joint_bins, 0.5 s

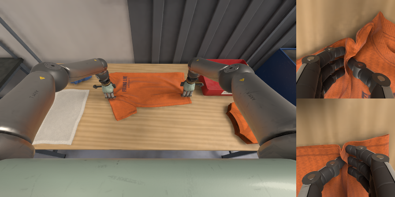R joints 75 14 -129 34 -51 24 -57, 654 -281 820, 0 0 -100, -100 0 0, 2, tips 0 -10 146, 23 9 147, 0 9 147, -23 9 147. L joints 76 19 -122 43 -53 15 -56, 638 275 820, 0 0 -100, 100 -1 0, 3, tips 0 12 146, 23 -9 146, 0 -9 147, -23 -7 147. Torso joints 868. Base. Head 0 57. Camera 124 0 1581, 54 0 -84, 0 -100 0

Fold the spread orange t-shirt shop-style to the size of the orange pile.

129 129 128 129 127 128 128 0 128 129 127 128 125 127 128 128 127 128 126 128 128 128 128 128 128 128 128 0 128 132 127 128 134 128 128 129 128 128 130 128 128 128 128 128 128 128
